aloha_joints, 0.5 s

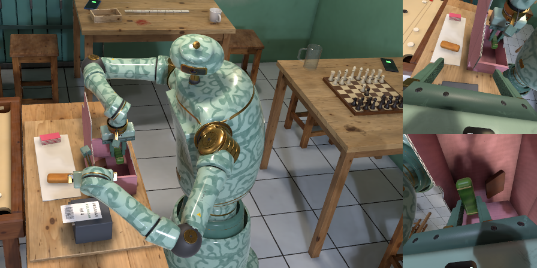R joints 105 17 -90 120 -128 124 -30, 378 -55 77, -7 -18 -98, 100 1 -7, 28. L joints 63 54 -32 109 -95 96 -77, 499 174 168, -4 -82 -58, -100 5 1, 110. Torso joints 172. Base. Camera 661 1466 1248, -30 -77 -57, -95 28 12
[1.104, 0.938, -0.552, 1.903, -1.652, 1.677, -1.337, 1.00, 1.840, 0.293, -1.568, 2.101, -2.239, 2.163, -0.527, 0.26, 0.172, 0.000, 0.000, 0.000]

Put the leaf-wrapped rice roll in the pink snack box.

[1.104, 0.936, -0.554, 1.900, -1.652, 1.677, -1.339, 1.00, 1.741, 0.293, -1.633, 2.089, -2.337, 2.107, -0.506, 0.24, 0.172, 0.000, 0.000, 0.000]
